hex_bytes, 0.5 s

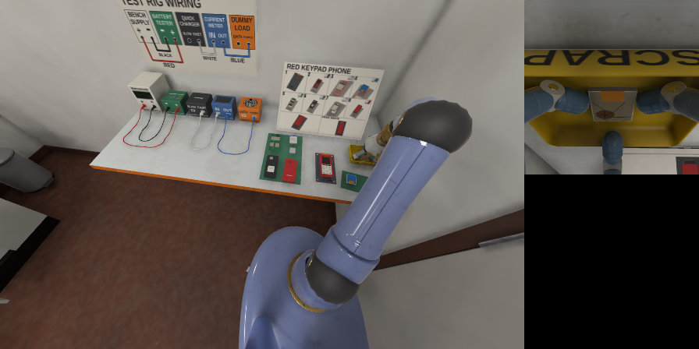R 468 608 532, 6 94 34, -78 -17 60, 40, tips 0 -29 133, 26 16 132, -20 13 130. Base. Camera 617, 0 82 57, 100 0 0

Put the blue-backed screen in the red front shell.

7A5850667800800800B0A8008008007FC7F08007C281481C800800800
